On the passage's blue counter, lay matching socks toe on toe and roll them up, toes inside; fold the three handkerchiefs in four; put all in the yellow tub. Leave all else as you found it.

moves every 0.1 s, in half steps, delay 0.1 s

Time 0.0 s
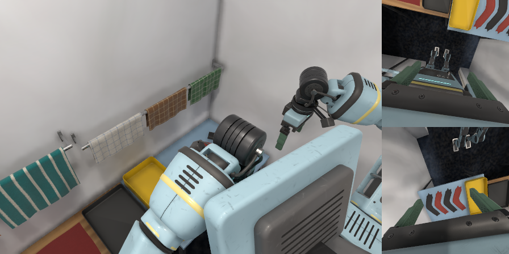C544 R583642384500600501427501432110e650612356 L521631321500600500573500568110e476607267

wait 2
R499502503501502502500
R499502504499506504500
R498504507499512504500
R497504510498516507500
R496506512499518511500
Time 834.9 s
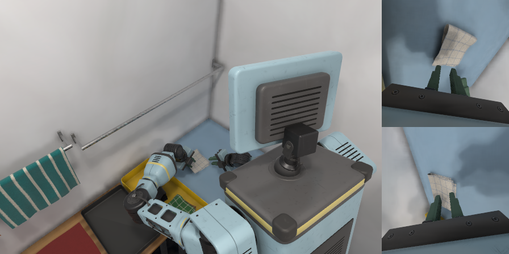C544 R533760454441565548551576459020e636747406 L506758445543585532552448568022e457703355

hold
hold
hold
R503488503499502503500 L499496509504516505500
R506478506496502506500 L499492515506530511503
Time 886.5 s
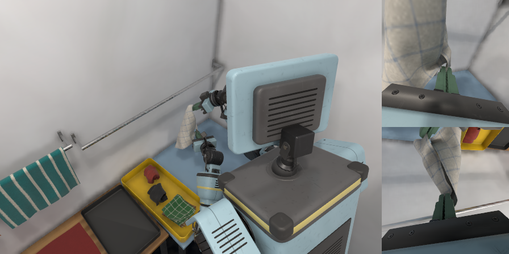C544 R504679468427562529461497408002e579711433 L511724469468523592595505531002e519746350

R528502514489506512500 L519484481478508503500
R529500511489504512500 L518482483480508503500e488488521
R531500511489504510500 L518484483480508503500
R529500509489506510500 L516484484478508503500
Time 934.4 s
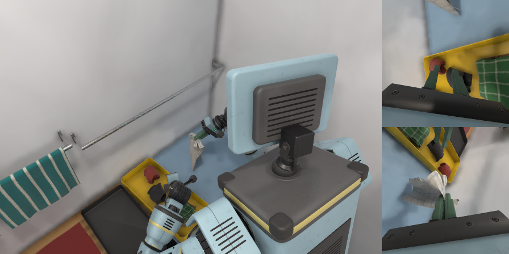C544 R509714451426566490435425487002e592733422 L479745409476568569522573436030e461730304

hold
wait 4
R527500491501502502500
R555500481502504506500
R565500480504506505500e562532496
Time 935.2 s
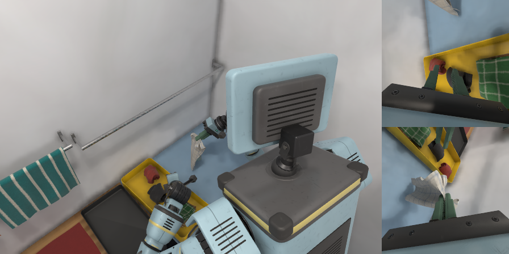C544 R511714450426566491435425487002e594734422 L479745409476568569522573436030e461730304

R559502480504506505500e566526503
R551502483502504506500
R547502484502504506500
R542500486504504505500
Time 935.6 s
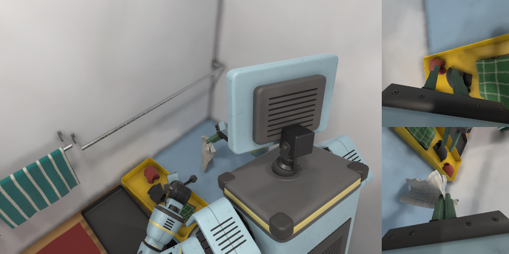C544 R525715445422563497438422488002e606740420 L479745409476568569522573436030e461730304

R534502488504506505500
R527502493502506506500
R521502495502506506500
R515504495504504505500
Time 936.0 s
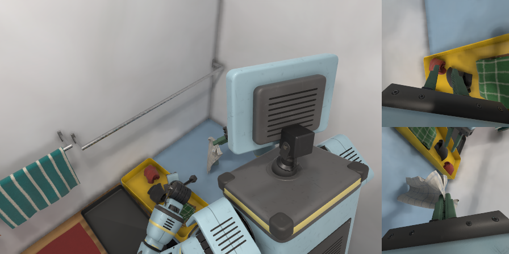C544 R532715443420560502441420489002e612744416 L479745409476568569522573436030e461730304

R509504497504504505500
R502506499501504502500
R496510501499502498500
R491516503499500496500
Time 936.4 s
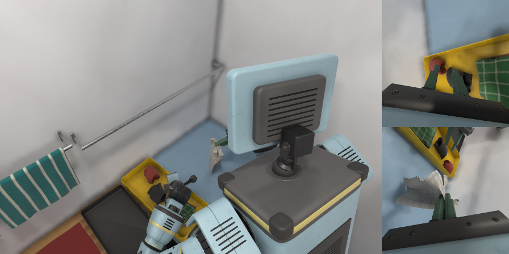C544 R534716443419558505442419489002e616746413 L479745409476568569522573436030e461730304

R487520504499500496500
R485522505
R485522507499502496500
R482522508498506494500
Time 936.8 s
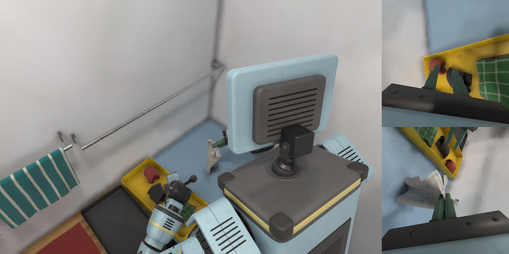C544 R531720444420560505440421490002e615746412 L479745409476568569522573436030e461730304

R478522510498508494500
R476522510498508494500
R472522512497510492500
R470524512497510492500
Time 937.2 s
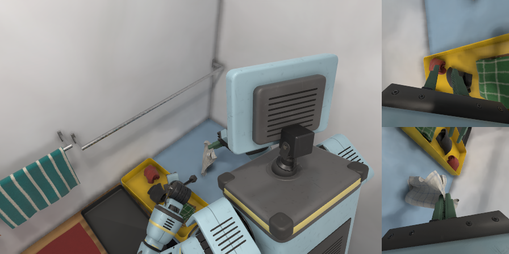C544 R526725446423564508436423495002e613746412 L479745409476568569522573436030e461730304

R469526515497510492500
R467526513497510492500
R470524512498508494500
R482514508499504496500
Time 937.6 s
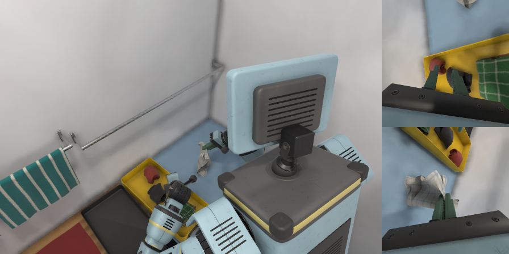C544 R520730449427568511432427501002e608745412 L479745409476568569522573436030e461730304

R495504504
hold
hold
hold
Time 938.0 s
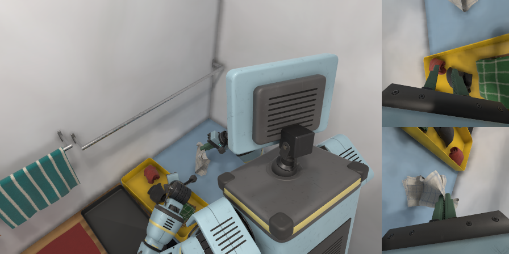C544 R518732450429569512431428502002e606745412 L479745409476568569522573436030e461730304

hold
hold
hold
R485512507499508498500
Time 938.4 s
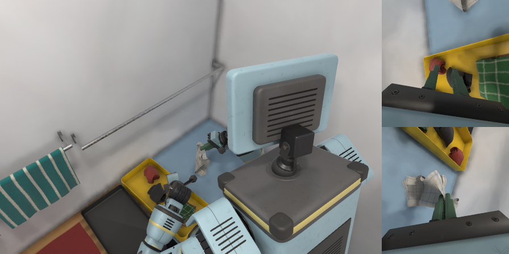C544 R518732450429569512431428502002e606745412 L479745409476568569522573436030e461730304

R470524512498516494500
R465528514499520492500
R465528514499520492500
R465530516500520494500
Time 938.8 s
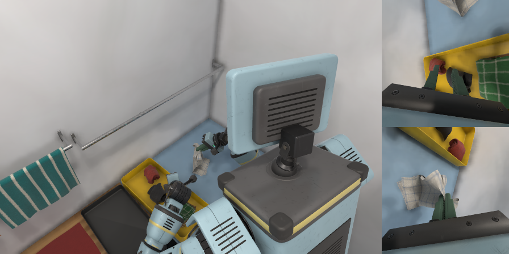C544 R512737452433572519428431511002e602744410 L479745409476568569522573436030e461730304

R467530515500518494500
R470528512500518494500
R474524511498518494500
R478522510496514495500
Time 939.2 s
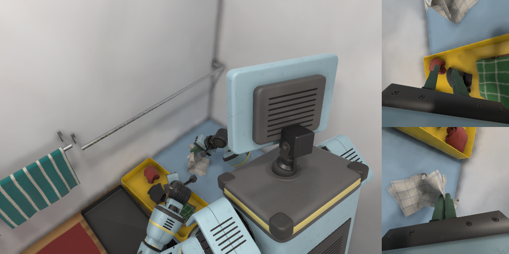C544 R505743455440575527427435521002e596742408 L479745409476568569522573436030e461730304

R480522509492508496500
R482520508490504497500
R484518508490502497500
R489518504492504496500
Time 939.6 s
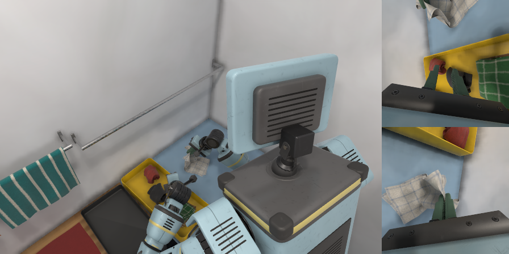C544 R501747457444579526427438529002e592740408 L479745409476568569522573436030e461730304

R492516503492504496500
R496508501
hold
R500502500
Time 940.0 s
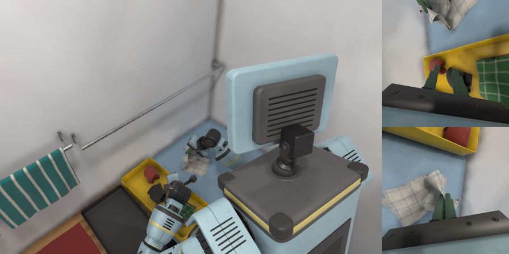C544 R499750458446581524426441533002e589739408 L479745409476568569522573436030e461730304

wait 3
R492500507
R483500512497500499500
R479500513
R481502513499500498500
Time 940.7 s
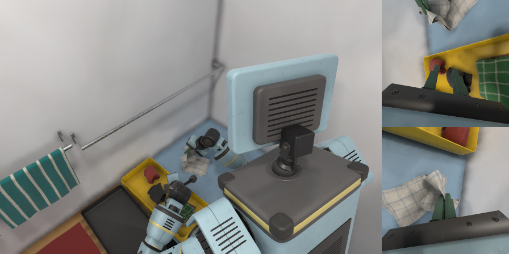C544 R498750459446581523426441533002e588737409 L479745409476568569522573436030e461730304

R483504512
R485502511
R487504511499500498500
R487508511
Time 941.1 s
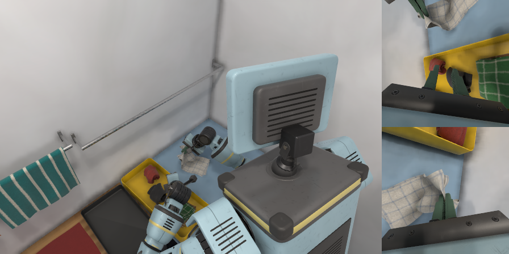C544 R494751461447582523425442533002e584734411 L479745409476568569522573436030e461730304

R487512511
R488516508
R490516508499500498500
R492516507
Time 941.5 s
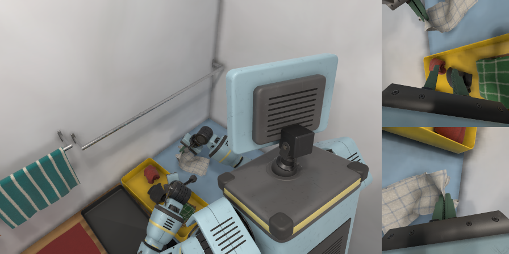C544 R491754464448582523425443533002e582732413 L479745409476568569522573436030e461730304

R495510504
hold
R500500500
hold
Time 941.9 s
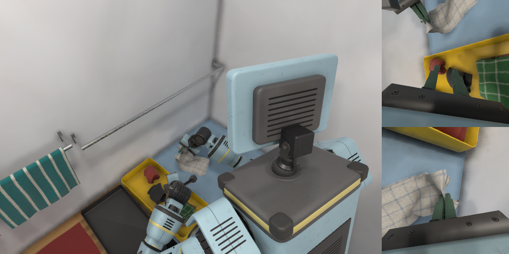C544 R490756465448583522424444533002e581731413 L479745409476568569522573436030e461730304

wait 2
R495504504
R487506506499500498500
R485506507e491482516
R486506509499500498500e494482519
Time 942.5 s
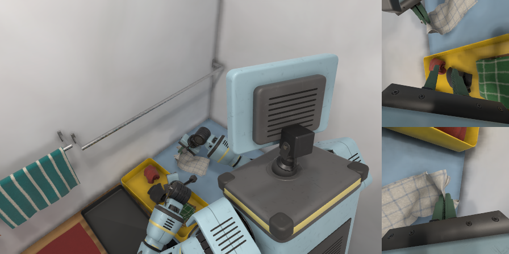C544 R489757465449583522424444534002e580730413 L479745409476568569522573436030e461730304

R489508510499500498500e494484519 L500500500
R487510506e493484517
R488508508499502498500e489484512
R486506509
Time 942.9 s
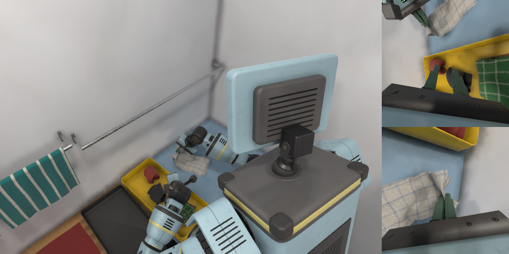C544 R486758467450584522423445534002e579727417 L479745409476568569522573436030e461730304

R485508507499500498500
R485504507499500498500
R493504504
hold
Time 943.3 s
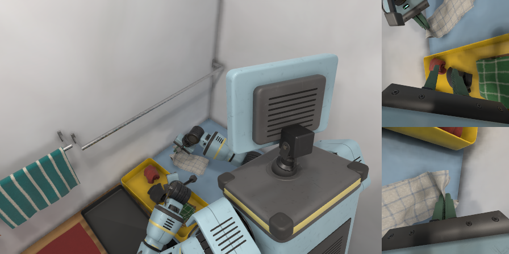C544 R483760469451585521423447535002e576723419 L479745409476568569522573436030e461730304

hold
R509494497
R516488492
R522488490
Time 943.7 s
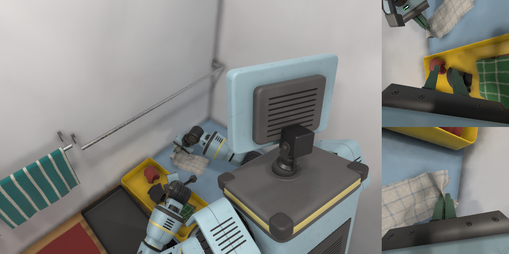C544 R483759469451585521423447535002e576723419 L479745409476568569522573436030e461730304

R524490490
R524492490
R523494488
R524496490
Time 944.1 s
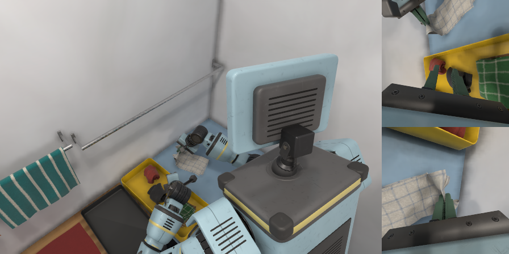C544 R488757466451585522423447535002e580728417 L479745409476568569522573436030e461730304

R526498489
R525498487501500502500
R527500487
R528500488
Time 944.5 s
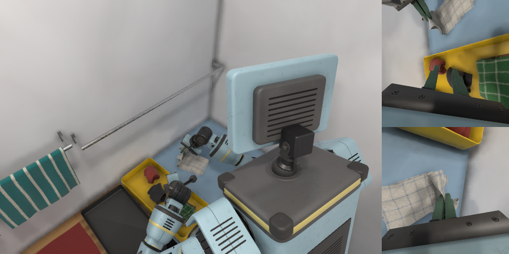C544 R493756464451584522423446534002e585732416 L479745409476568569522573436030e461730304

R526498489
R526500489499500503500
R526504489
R525508487
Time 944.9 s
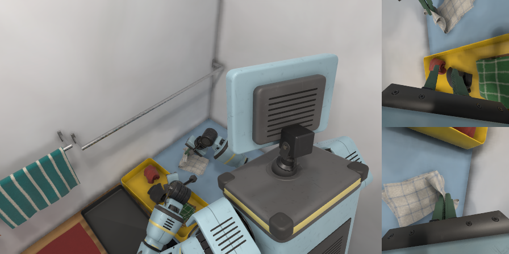C544 R499756462450584522423446534002e590737414 L479745409476568569522573436030e461730304

R525508487
R526510489501500502500
R526512489e530516494
R525514487
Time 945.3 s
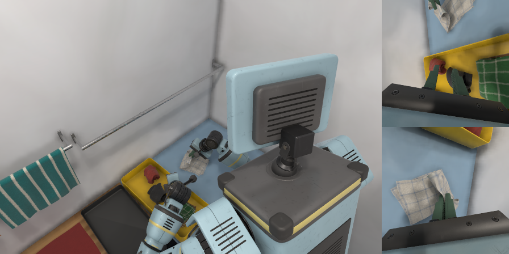C544 R504757459449583522424445534002e595741411 L479745409476568569522573436030e461730304

R524514490
R513510494
R504504499
R500500500
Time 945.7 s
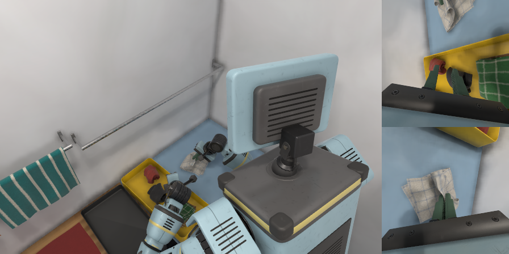C544 R509760457449583522425444534002e600743409 L479745409476568569522573436030e461730304

hold
hold
R508506497504500505500
R517512494505500509500
R520514491504500511500
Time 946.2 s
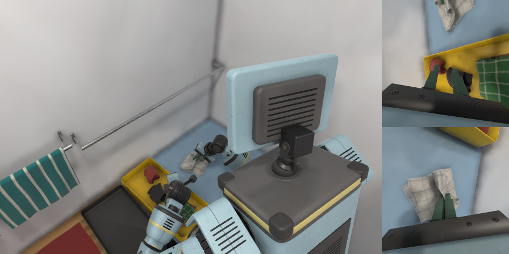C544 R511761457447581524426442533002e601744409 L479745409476568569522573436030e461730304

R518510492504500513500
R515512495504500513500
R513512494504500511500
R511512494506500511500
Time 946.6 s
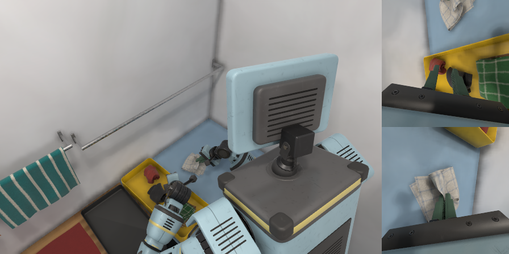C544 R514764455440575526431434531002e609748404 L479745409476568569522573436030e461730304

R511512496506500511500
R511510496504500511500
R509510497504500513500
R508510497506500513500
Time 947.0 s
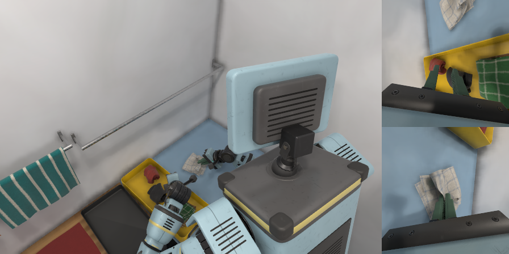C544 R517766454435570528436429529002e615751400 L479745409476568569522573436030e461730304

R506508498506500511500
R504504499
hold
R500500500
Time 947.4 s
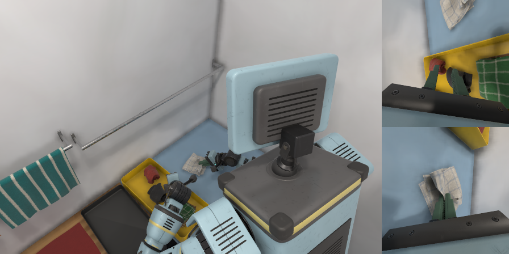C544 R518768454430564531441424526002e619752397 L479745409476568569522573436030e461730304

hold
R500500500500500500510
R496496501500500500507
R492492503500500500511
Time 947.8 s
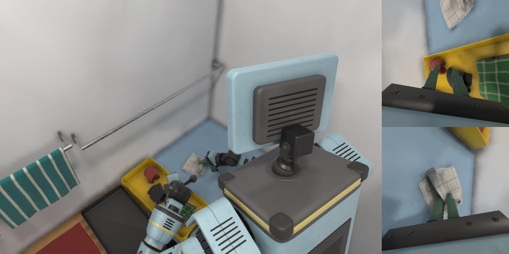C544 R518767454430564531441424526012e619752397 L479745409476568569522573436030e461730304

R491490503
R491492503500500500520
R491492505
R493490504
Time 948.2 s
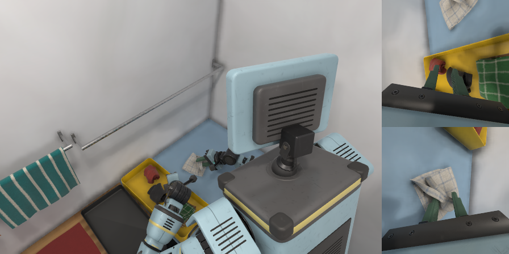C544 R516766455430564531441423526030e618752398 L479745409476568569522573436030e461730304

hold
R498496501
hold
hold
hold
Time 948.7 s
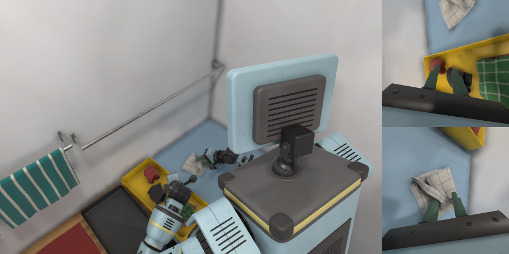C544 R515764455430564531441423526030e616751399 L479745409476568569522573436030e461730304

R508500497496500493509
R513500496492500484518
R513496496490500478500
R511498494490500476504
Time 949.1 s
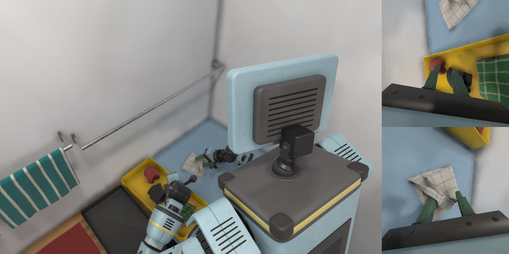C544 R517764454435571528436429529048e615751400 L479745409476568569522573436030e461730304

R507496496491500473500
R504496499492502471505
R504494499492502471500
R504496499492502471504
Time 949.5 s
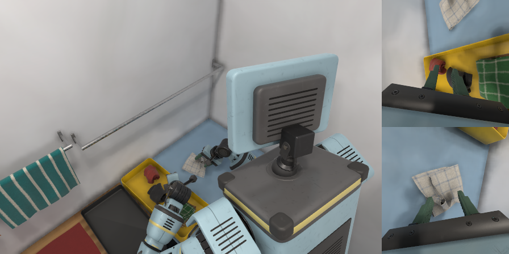C544 R518763454451584524424445534057e608748405 L479745409476568569522573436030e461730304

R503492501492502471500
R503492501492502469505
R502490499492502469500
R502490499493502473500
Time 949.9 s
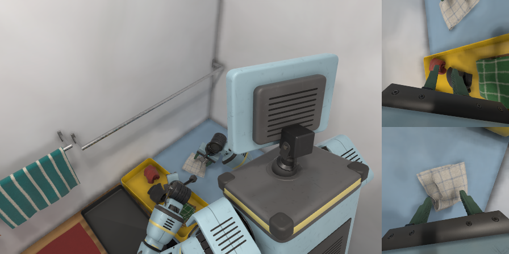C544 R519762453470594519414465538066e599743410 L479745409476568569522573436030e461730304

R500494500494500483500e477480520
hold
hold
hold
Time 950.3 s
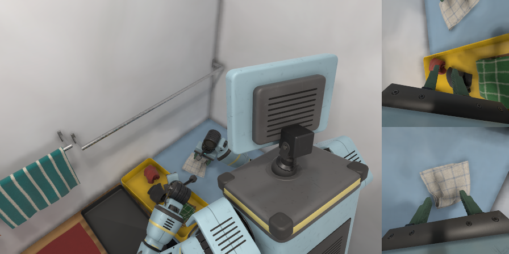C544 R519761453480597515411476539066e593738414 L479745409476568569522573436030e461730304

R491500503503500503494
R481500506504500507500
R477500508503500509494
R479500507503500509494
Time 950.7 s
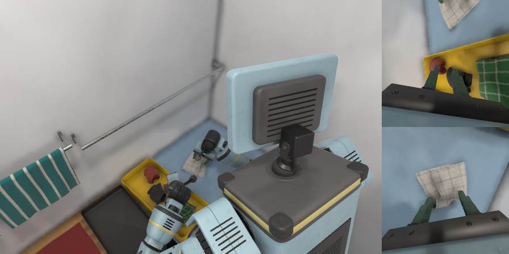C544 R516761454477596517412472539057e593738414 L479745409476568569522573436030e461730304

R485500505503500509494
R489500504504500507494
R492506503504500505494
R494514502501500502494
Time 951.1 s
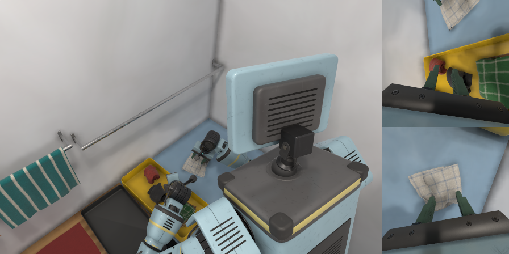C544 R513761456472594520414466538045e593738413 L479745409476568569522573436030e461730304

R496524501500500500494
R496528501500500500494
R497528499500500500494
R499524498500500500494
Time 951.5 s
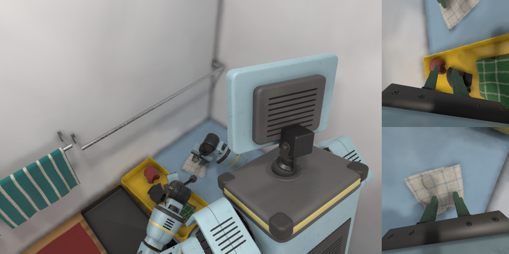C544 R512765456472594520414466538036e593739413 L479745409476568569522573436030e461730304

R506518498500500500494
R512510498500500500494
R520506495500500500494
R523504492500500500494
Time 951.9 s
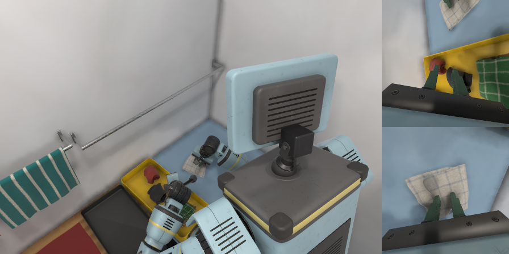C544 R514769455472594520414466538021e595741411 L479745409476568569522573436030e461730304

R525504492501500502494
R523502492501500504494
R523502492501500504494
R523500492501500504496
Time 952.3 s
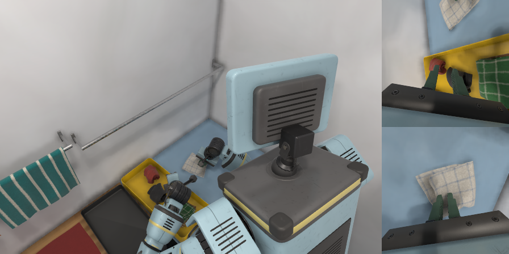C544 R519770453470593521415464538009e600744409 L479745409476568569522573436030e461730304

R525500492501500504497
R525500492501500504497
R525502492
R523500492501500504500
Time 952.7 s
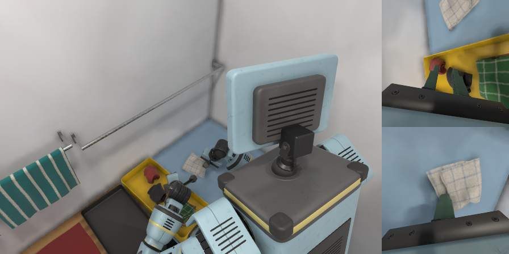C544 R524770452467592522416461537000e606746407 L479745409476568569522573436030e461730304

R521500495e528508497
R521500495501500504500
R521498495502500506500
R521492495503500508500
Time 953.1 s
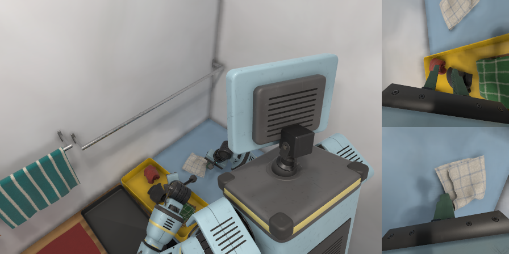C544 R528770451465591522416459537000e612748406 L479745409476568569522573436030e461730304

R520486495503500508500
R520480497503502508500
R520476497503502509500
R516476497503500509500
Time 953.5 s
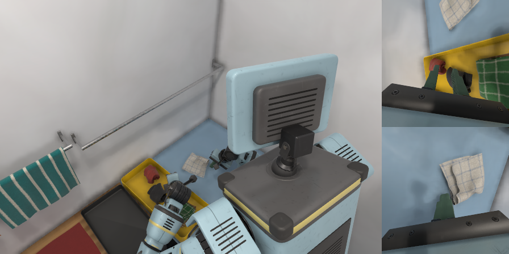C544 R534766450460588525420453536000e617750403 L479745409476568569522573436030e461730304

R510486499
hold
hold
hold
R511494502502494506507 L510500522496494493504
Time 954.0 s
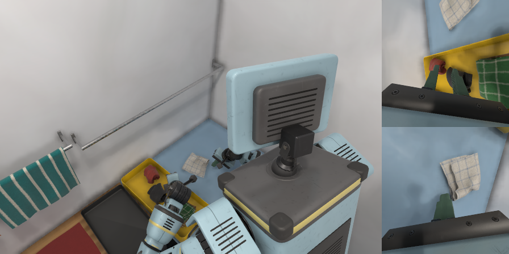C544 R535764449457586526421450536000e620751402 L479745409476568569522573436030e461730304

R525488504502488512510 L522500545489490487507
R532488506501486515500 L528498558489488485500
R532488506501486515505 L527498556489488485504
R528486503501486515500 L524500553489488485500
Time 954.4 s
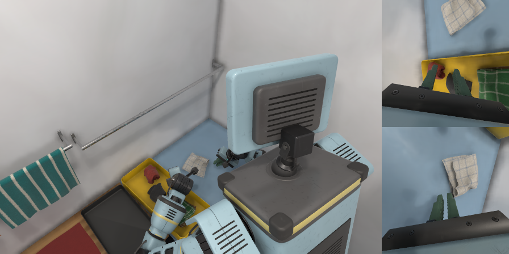C544 R540762450449583524422444530010e627751402 L482745417478574564532567433037e465734317

R528486503501486515505 L524500553489488485503
R529488505501486515500 L524498553488488483500
R530488507501486515505 L526498552488488483503
R529488505501486515500 L525502555486484484500
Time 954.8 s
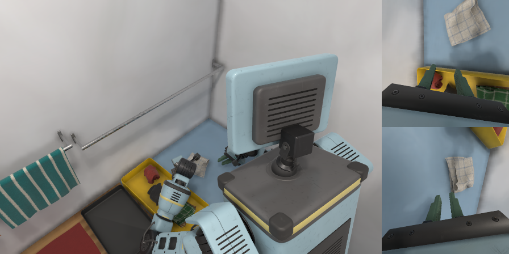C544 R545759451440578519426437522020e637751402 L487745427481580556544558432044e471736335

R529486505503484514505 L526508557484480484503
R529486505503484514500e550488504 L529514560482480483500
R529488505501488515500 L531520559482480483503
R518494504499492509500 L530524557482478483500
